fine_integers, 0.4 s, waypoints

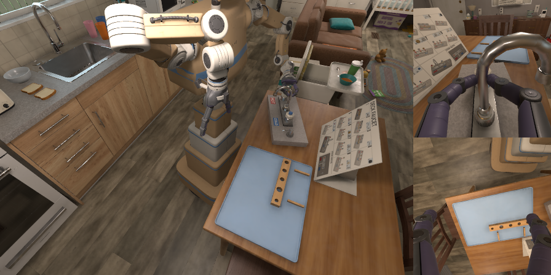R 295 -338 1163, 0 0 -100, 0 100 0, 126, tips 0 -74 146, 0 74 147. L 344 313 917, 54 -82 -20, -84 -55 -2, 10, tips 0 14 145, 0 -13 146. Base. Camera 610 -738 1663, -44 48 -76, 76 65 -2
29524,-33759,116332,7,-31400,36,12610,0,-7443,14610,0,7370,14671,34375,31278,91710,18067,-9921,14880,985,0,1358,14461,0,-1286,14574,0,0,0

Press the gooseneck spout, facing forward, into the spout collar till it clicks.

29503,-33784,116328,6,-31401,49,12610,0,-7436,14613,0,7360,14675,34326,31153,90768,18079,-9910,14858,0,0,-1186,13010,0,2421,12184,0,0,0
